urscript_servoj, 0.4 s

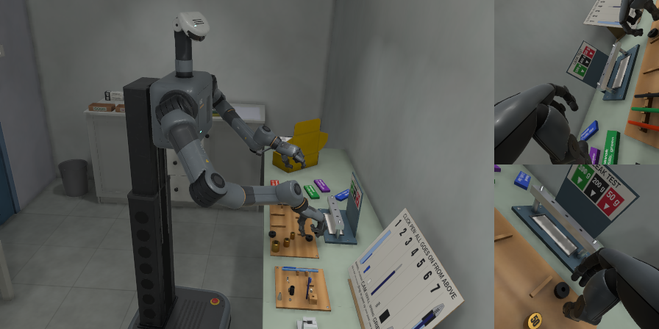R joints 34 47 -68 97 19 -45 58, 571 -118 46, 0 0 -100, 95 31 0, 38, tips 17 19 124, 26 74 125, 6 74 124, -13 40 67. L joints -10 67 -35 118 -33 -26 67, 502 260 147, 51 15 -85, -78 49 -39, 34, tips 17 -12 111, 27 -81 113, 6 -44 75, -13 -41 67. Torso joints 811. Base. Camera 488 -1420 897, -12 90 -41, 99 15 4
servoj([0.5924, 0.8222, -1.1920, 1.6872, 0.3287, -0.7848, 1.0109]) # right
rq_move(154) # right
set_thumb([0.017, 0.019, 0.124]) # right
set_index([0.026, 0.074, 0.125]) # right
set_middle([0.006, 0.074, 0.124]) # right
set_ring([-0.013, 0.040, 0.067]) # right
servoj([-0.1736, 1.1741, -0.6125, 2.0613, -0.5717, -0.4613, 1.1645]) # left
rq_move(165) # left
set_thumb([0.017, -0.012, 0.111]) # left
set_index([0.027, -0.081, 0.113]) # left
set_middle([0.006, -0.044, 0.075]) # left
set_ring([-0.013, -0.041, 0.067]) # left
set_torso([0.811])
set_base([0.000, 0.000, 0.0000])

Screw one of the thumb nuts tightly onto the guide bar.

servoj([0.5878, 0.7733, -1.1862, 1.6742, 0.2803, -0.8350, 1.0533]) # right
set_middle([0.006, 0.074, 0.125]) # right
servoj([-0.1741, 1.1739, -0.6115, 2.0604, -0.5722, -0.4597, 1.1652]) # left
set_ring([-0.013, -0.041, 0.066]) # left
set_base([0.000, 0.000, -0.0003])
